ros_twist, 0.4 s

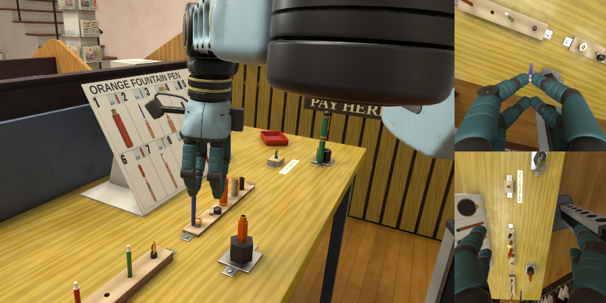R 250 -298 330, 0 0 -100, -97 26 0, 112, tips 19 -66 131, 19 66 131, -19 66 131, -19 -66 131. L 409 154 167, 1 0 -100, -1 -100 0, 0, tips 19 8 131, 19 -8 132, -19 -6 131, -19 7 131. Base. Camera 305 626 397, 15 -93 -34, -98 -17 4

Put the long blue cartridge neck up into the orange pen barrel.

right_twist: {linear: {x: 0.000, y: -0.001, z: 0.000}, angular: {x: 0.00, y: 0.00, z: 0.00}}
right_gripper: {position: 0.112}
right_thumb: {thumb_x: 0.000, thumb_y: 0.000, thumb_z: 0.000}
right_index: {index_x: 0.000, index_y: 0.000, index_z: 0.000}
right_middle: {middle_x: 0.000, middle_y: 0.000, middle_z: 0.000}
right_ring: {ring_x: 0.000, ring_y: 0.000, ring_z: 0.000}
left_twist: {linear: {x: -0.124, y: -0.102, z: 0.003}, angular: {x: 0.00, y: 0.00, z: 0.00}}
left_gripper: {position: 0.000}
left_thumb: {thumb_x: 0.000, thumb_y: 0.000, thumb_z: 0.000}
left_index: {index_x: 0.000, index_y: 0.000, index_z: 0.000}
left_middle: {middle_x: 0.000, middle_y: 0.000, middle_z: 0.000}
left_ring: {ring_x: 0.000, ring_y: 0.000, ring_z: 0.000}
cmd_vel: {linear: {x: 0.000, y: 0.000}, angular: {z: 0.000}}
